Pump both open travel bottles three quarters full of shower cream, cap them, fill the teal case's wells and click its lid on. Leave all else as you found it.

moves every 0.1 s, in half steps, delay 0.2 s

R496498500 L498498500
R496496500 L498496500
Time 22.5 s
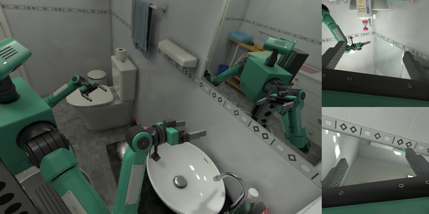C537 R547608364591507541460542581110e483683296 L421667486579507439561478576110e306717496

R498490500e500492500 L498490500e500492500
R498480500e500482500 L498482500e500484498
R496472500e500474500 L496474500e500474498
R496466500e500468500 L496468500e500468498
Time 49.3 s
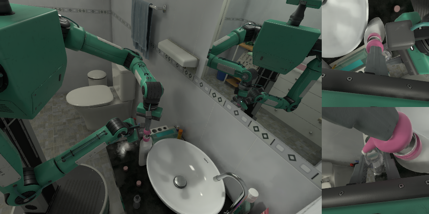C537 R499672414551564557534545418030e400660328 L503651400498600493403500525000e473603491

L498536500
L496530500
L498526500
L498508500
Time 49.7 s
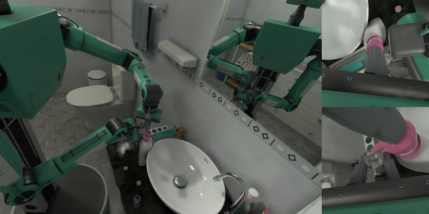C537 R498672414551564557534545418030e400660328 L503654400499600492403501525000e472604491

L498488500
L496472500
L498472500
L498496500
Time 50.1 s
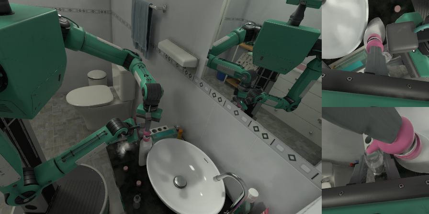C537 R499673414551564557534545418030e400660328 L503651400498600493403500525000e472604491

L498520500
L496530500
L496534500
L496536500
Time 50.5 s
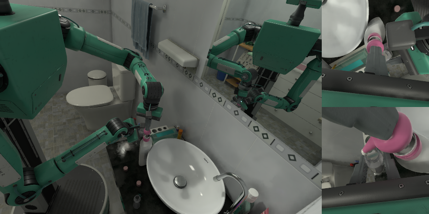C537 R499672414551564557534545418030e400660328 L503651400498600493403500525000e472603491

L496536500
L496530500
L496526500
L496508500
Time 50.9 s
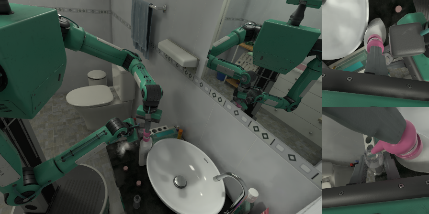C537 R498672414551564557534545418030e400660328 L503654400499600492403501525000e472604491

L496488500
L496472500
L496472500
L496496500
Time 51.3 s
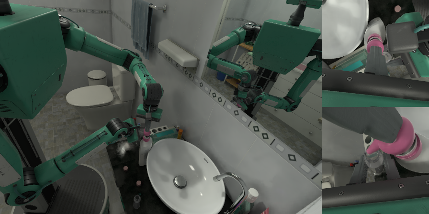C537 R499673414551564557534545418030e400660328 L503651400498600493403500525000e472603491

L496520500
L498530500
L498534500
L498534500
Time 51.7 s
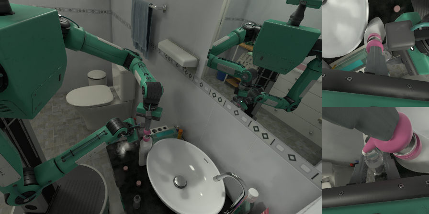C537 R499672414551564557534545418030e400660328 L503651400498600493403500525000e472603491

L496534500
L496530500
L498526500
L498508500e502496500
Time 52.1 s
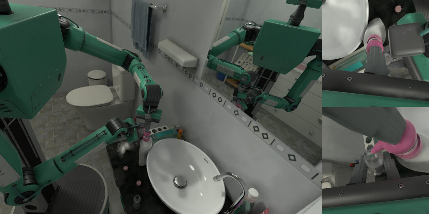C537 R498672414551564557534545418030e400660328 L503654400499600492403501525000e471605491

L496488500
L498472500
L498470500
L498480500
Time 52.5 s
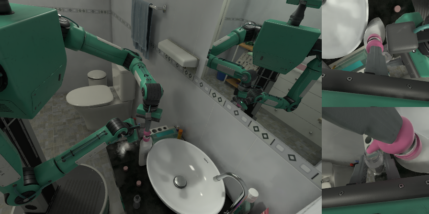C537 R499673414551564557534545418030e400659328 L503651400498600493403500525000e472603491

hold
hold
hold
hold
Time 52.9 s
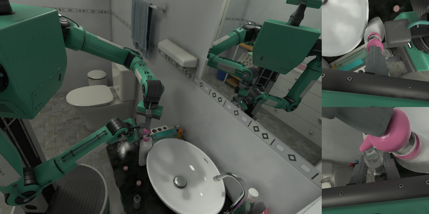C537 R499673414551564557534545418030e400660328 L503648400498600493403500525000e473602491

hold
hold
hold
hold
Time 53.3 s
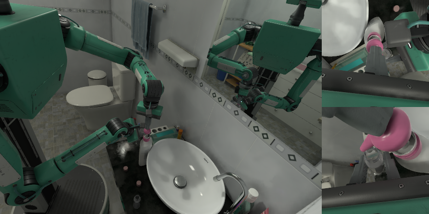C537 R499673414551564557534545418030e400659328 L503648400498600493403500525000e473601491

hold
L496514498
L496528498
L498534500
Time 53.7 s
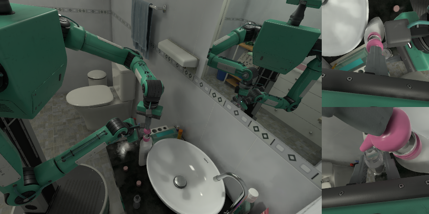C537 R499673414551564557534545418030e400659328 L503648400498600493403500525000e473601491

L498534500
L498536500
L498536500
L498532500
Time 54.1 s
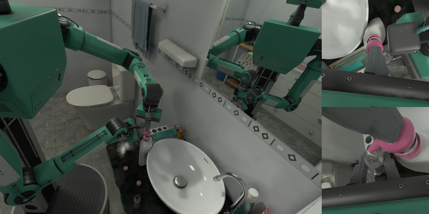C537 R499672414551564557534545418030e400659328 L503653400498600493403500525000e472603491

L498526502
L498508502
L498488502
L498474500
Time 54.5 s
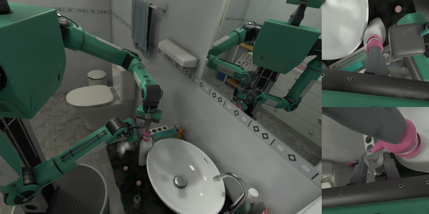C537 R498673414551564557534545418030e400659328 L503654400499600493403501525000e472604491

L498472500
L498496500
L498520500
L496530500
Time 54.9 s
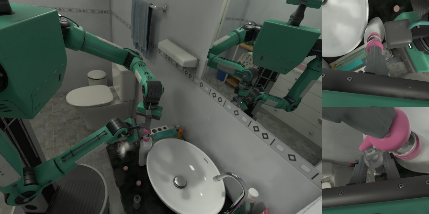C537 R499673414551564557534545418030e400660328 L503649400498600493403500525000e473602491

L496534500
L496536500
L496536500
L496530500
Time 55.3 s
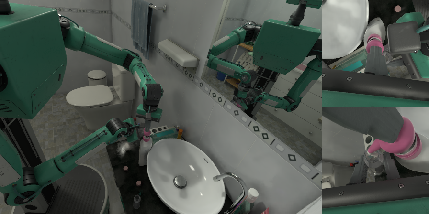C537 R499672414551564557534545418030e400659328 L503653400498600493403500525000e472604491

L496526500
L496508500
L496488500
L496474500
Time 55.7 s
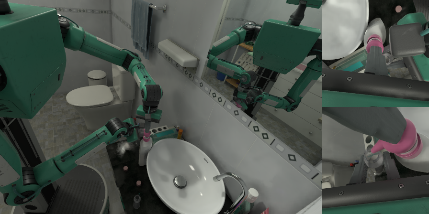C537 R498673414551564557534545418030e400659328 L503654400499600493403501525000e472604491

L496472500
L496494500
L498520500
L498530500
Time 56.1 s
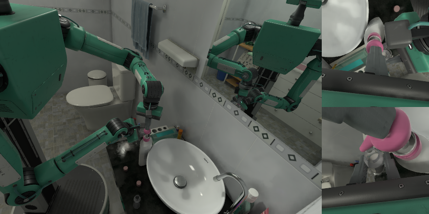C537 R499673414551564557534545418030e400660328 L503649400498600493403500525000e473602491

L498534500
L498536500
L498536500
L498530500
